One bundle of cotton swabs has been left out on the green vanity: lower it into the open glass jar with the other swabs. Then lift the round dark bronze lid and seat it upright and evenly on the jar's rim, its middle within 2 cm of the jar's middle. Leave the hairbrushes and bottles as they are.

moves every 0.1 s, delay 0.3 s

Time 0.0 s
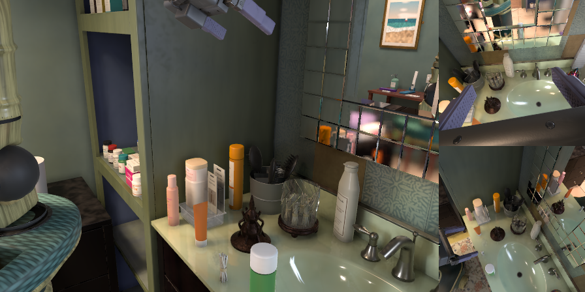C517 R509496414572550549561490421110e397468422

hold
R500505501500501501500
R499514502499502502492
R498526505499503504500
R497540507499505506495
R496549509498507507500
R496553510497507508494
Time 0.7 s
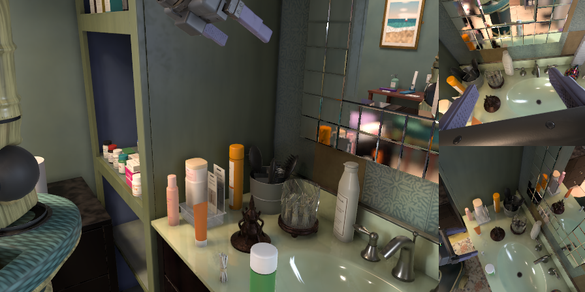C517 R509500414572552547559491420102e397468422

R495554510497507509500
R496555510498507509493
R496555510498508508500
R495554509498508508495
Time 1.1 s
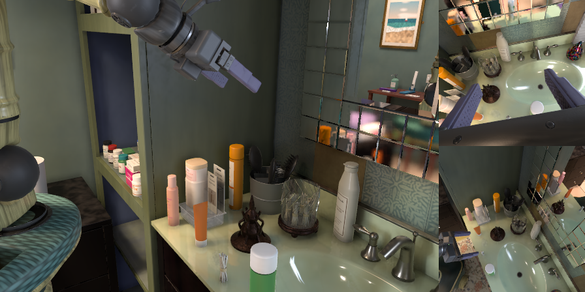C517 R507522419570561539552495415091e395468423

R495554510498507509500
R496554510497507509493
R496554510497507509500
R495555510498507508494
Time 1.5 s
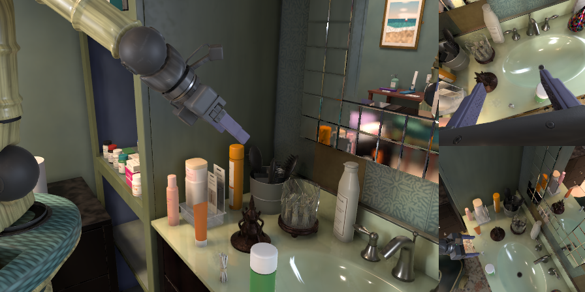C517 R505547423565570529542498409079e399468424

R495551509498507507500
R496547508498507507500
R496543508499506507496
R497539507499505506500
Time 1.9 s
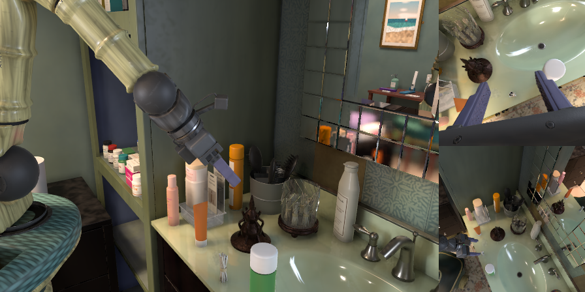C517 R503571427558579519532500405066e411470425

R499536506499504504500
R499536505499503504500
R502540505499503503500
R505543504499503502500
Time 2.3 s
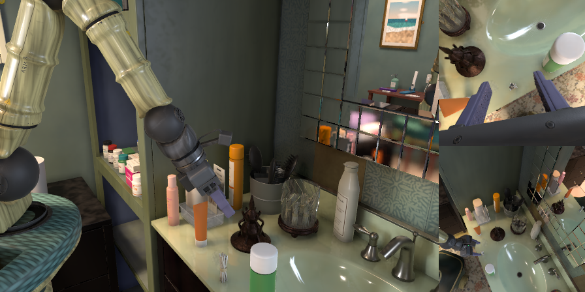C517 R502590431551585513524501403062e425475427

R505535503499502501497
R504522501500501501497
R502510500500500500500
hold
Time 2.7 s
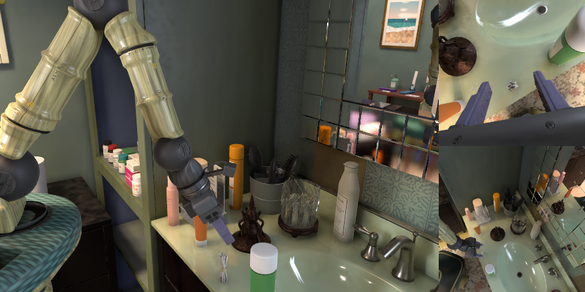C517 R503608433548587510520500402061e442484438

hold
hold
hold
hold
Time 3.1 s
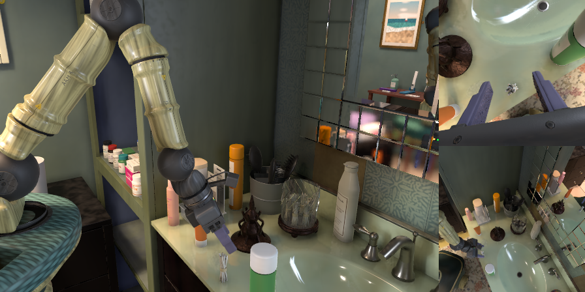C517 R504612433548587509520500402059e447489443

R499505501500500500494
R498511503500499500483
R498517504
R498519503500499500493
R499517501
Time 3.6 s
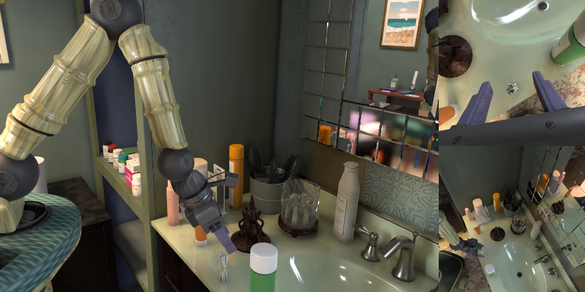C517 R503613433548587509520500402052e448489443

R499513501
R500507500
R500502500
hold
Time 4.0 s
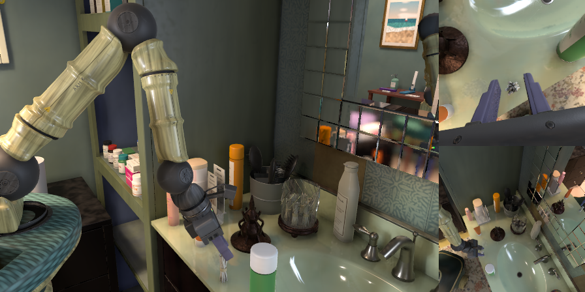C517 R503620434547587510521500402035e454496448

hold
R500499500500500500497
hold
hold
R500500500500500500497
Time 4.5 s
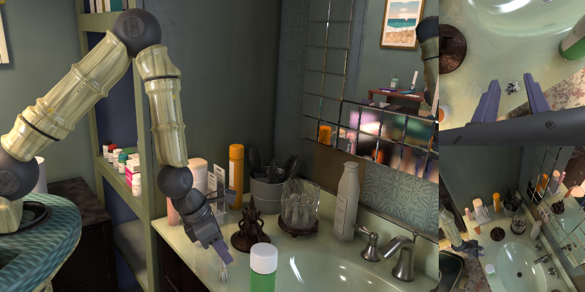C517 R503622435547587510521500402035e456497449

hold
R500500500500500500497
hold
R500500500500500500497
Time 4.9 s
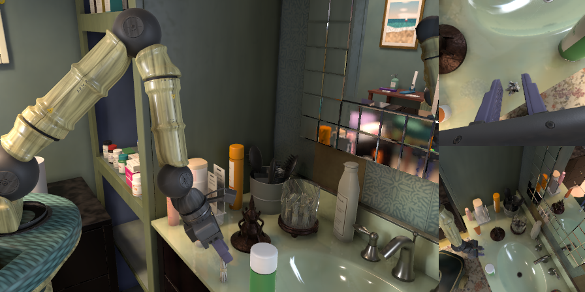C517 R503622435547587510521500402029e455497449

hold
R500500500500500500497
hold
hold
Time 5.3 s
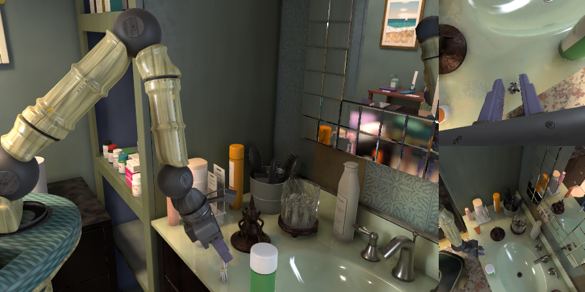C517 R503622435547587510521500402023e456497449

R500496500
R500488500
R501476501
R501463501
R502458503
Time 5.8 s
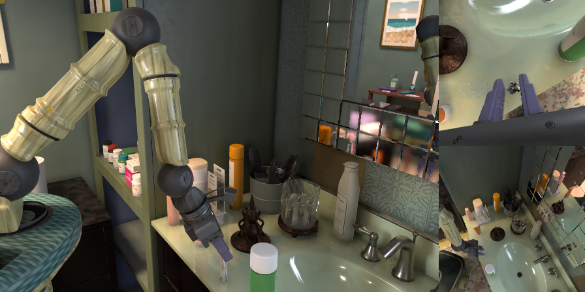C517 R503621435547587510521500402022e455497449

R504460505
R506463506500500501500
R506471506
R505482504500499500500
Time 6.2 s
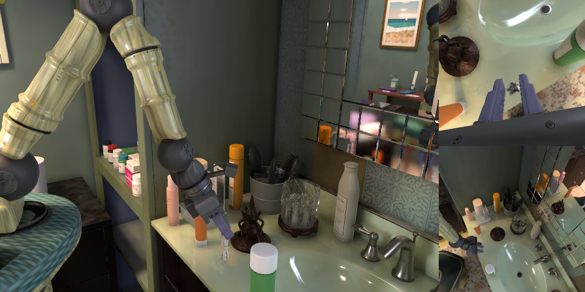C517 R503605436548587510521500402022e443485442

R506489505500499499500e496498476
R507490506e499500473
R505490506e499500472
R504489505e498500478
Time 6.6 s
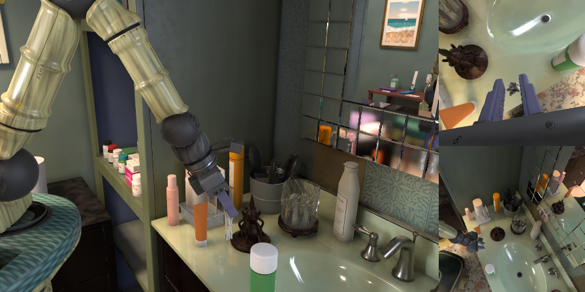C517 R506594438547588510522500402022e434479428

R504489506501499500497e498500485
R505490506e498500490
R508489508e500501493
R518483519500499500500e506504494
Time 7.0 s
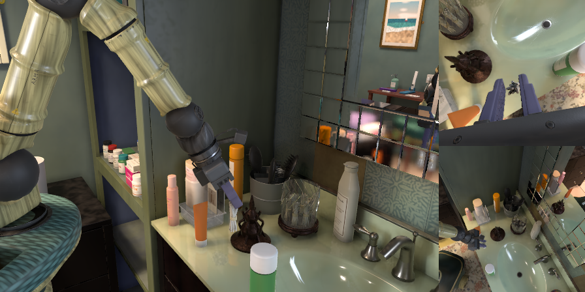C517 R508590440548587510522500402021e433478417

R528479530500498500500e514508496
R534483536500497500500e523513501
R536490538500497500500
R537496538500497500500
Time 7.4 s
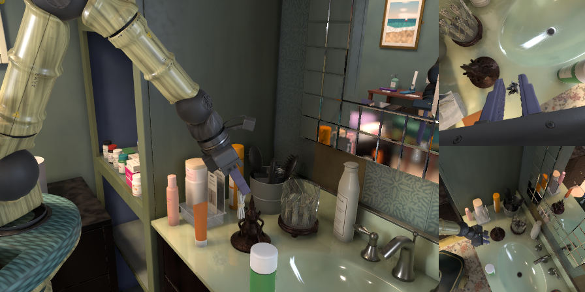C517 R514583446548587511523500403020e433479414

R537500539500497500500
R537501539500497500500
R536501538500497499500e534529515
R537501538
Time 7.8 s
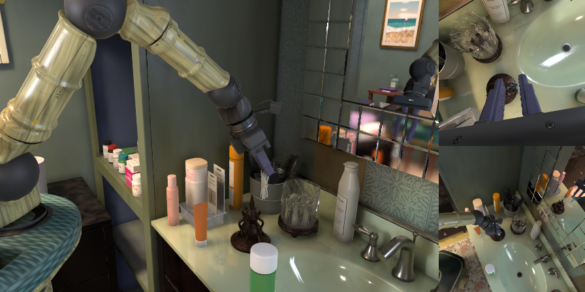C517 R530580463546588513528500404020e446487416

R537502537500498499500
R534502536500497499500
R530502532501497499500
R522505522
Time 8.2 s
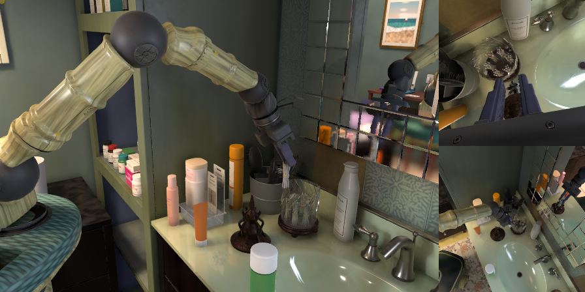C517 R547580480546588515531500405020e461500423

R513508512
R505505505
R501500501
hold
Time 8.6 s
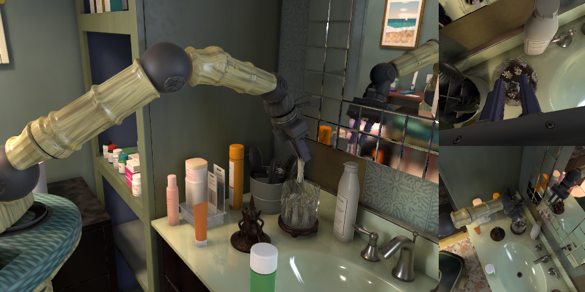C517 R558583492545588517534500406020e472513433

hold
R500506501
R500514503
R500523504
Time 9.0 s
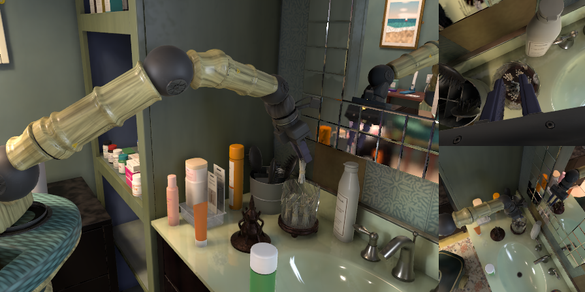C517 R559584493546587517534500406020e472515435

R500529503
R499531501
R499532500
R500532500
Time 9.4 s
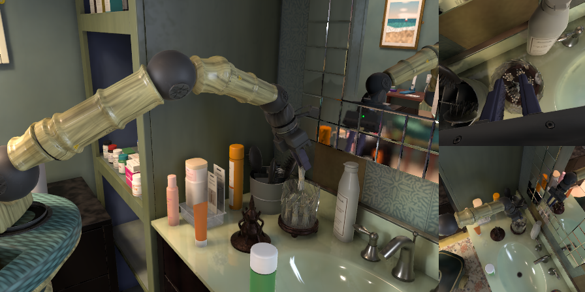C517 R559591494546587517534500406020e474517436

R501530500
R500524500
R499517500
R499512499
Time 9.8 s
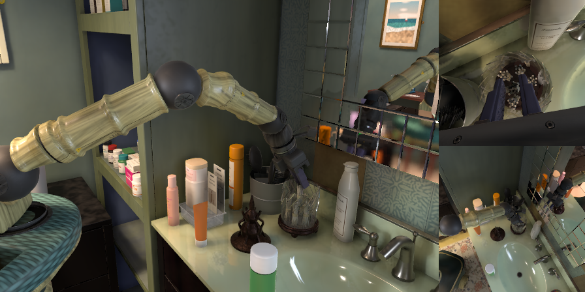C517 R559605494546587517534500406020e476522438

R500509500500500500509
R500505500
hold
hold
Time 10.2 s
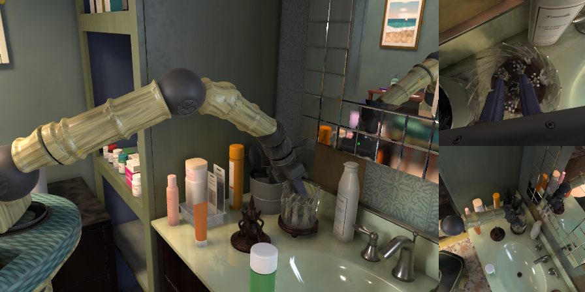C517 R559613494546587517534500406021e478526439

R500499500
R499492499e500498495
R498482499
R496467498500499500500
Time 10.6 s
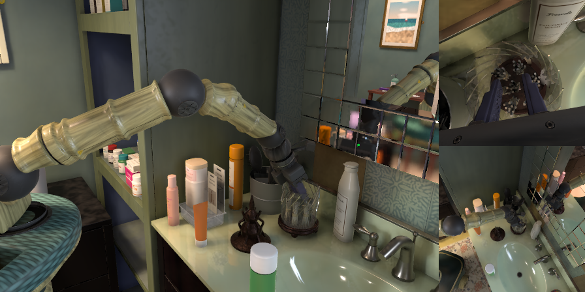C517 R559614494546587517534500406030e478527439

R491457497500498500513
R479460491500494500500
R467470485500488499526
R460486482501484499500
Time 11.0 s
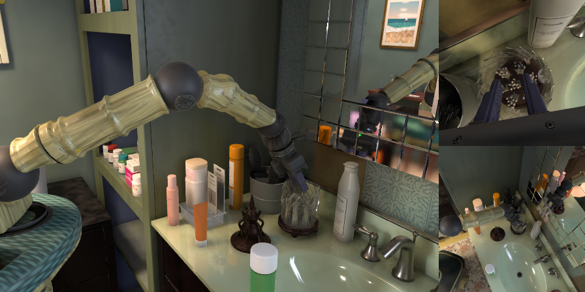C517 R558603493546587517535500406029e477523437

R456501481501482499515
R455510480501481499500
R456513481501481499510
R461521483501484499500
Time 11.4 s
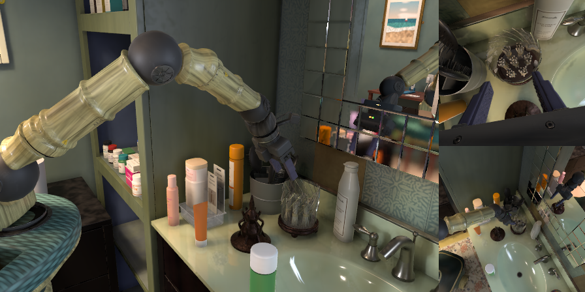C517 R543593487543586526552500415068e468508425

R469530487501487499500
R482529493501492500500
R493522497
R498511499
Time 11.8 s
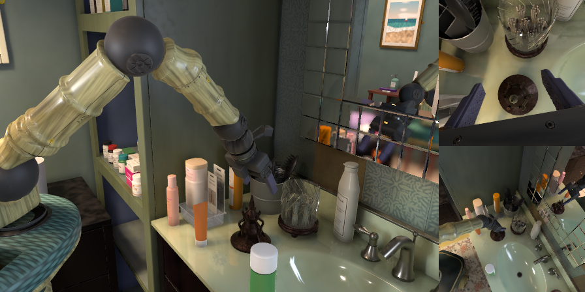C517 R525601479537585538572499431082e462502412

R499504500
hold
hold
R500506500
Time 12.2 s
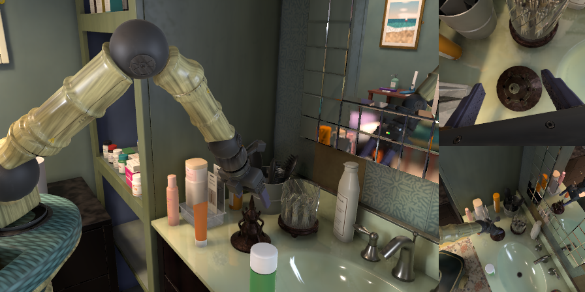C517 R522608478535585540575500434082e463503413

R499513499
R498523500
R499530500500500500497
R499532500
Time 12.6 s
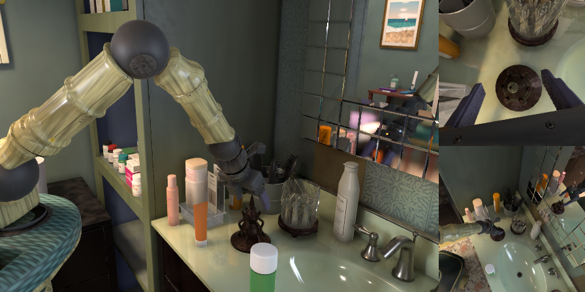C517 R522610477535585540575500434082e464503414

R500532499
R501525499
R501517499
R500509499
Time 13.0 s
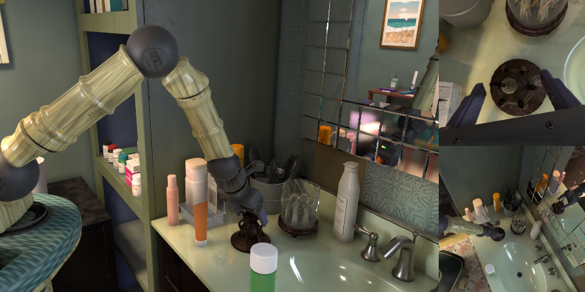C517 R521624477535585540575500434079e466505430

hold
hold
R500499500500500500460
R500500500500500500460
